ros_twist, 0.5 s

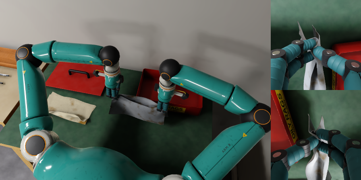R 434 -109 173, 11 1 -99, -99 0 -11, 0, tips 0 -5 143, 12 9 146, -12 8 146. L 433 105 170, 10 0 -99, 99 0 10, 0, tips 0 5 143, 12 -8 146, -12 -8 146. Base. Camera -141 -179 924, 62 21 -75, 33 -94 1

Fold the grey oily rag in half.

right_twist: {linear: {x: 0.039, y: 0.000, z: -0.090}, angular: {x: 0.00, y: -0.13, z: 0.00}}
right_gripper: {position: 0.000}
right_thumb: {thumb_x: 0.000, thumb_y: 0.000, thumb_z: 0.000}
right_index: {index_x: 0.000, index_y: 0.000, index_z: 0.000}
right_middle: {middle_x: 0.000, middle_y: -0.002, middle_z: 0.000}
left_twist: {linear: {x: 0.038, y: 0.000, z: -0.091}, angular: {x: 0.00, y: -0.15, z: 0.00}}
left_gripper: {position: 0.000}
left_thumb: {thumb_x: 0.000, thumb_y: 0.000, thumb_z: 0.000}
left_index: {index_x: 0.000, index_y: 0.000, index_z: 0.000}
left_middle: {middle_x: 0.000, middle_y: 0.003, middle_z: -0.001}
cmd_vel: {linear: {x: 0.000, y: 0.000}, angular: {z: 0.000}}
